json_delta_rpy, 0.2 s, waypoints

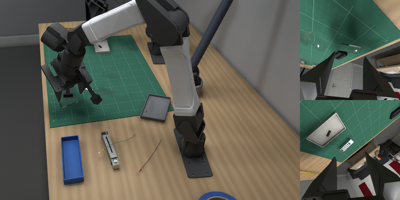R 316 -339 118, 55 27 -79, 13 90 40, 75. L 409 66 47, 27 -44 -85, 86 52 0, 75. Camera 314 953 660, -15 -80 -58, -99 14 6

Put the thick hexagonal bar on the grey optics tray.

{"left": {"position": {"x": 3.7, "y": -2.8, "z": -5.4}, "rotation": {"roll": -0.5, "pitch": -0.6, "yaw": -0.1}}}
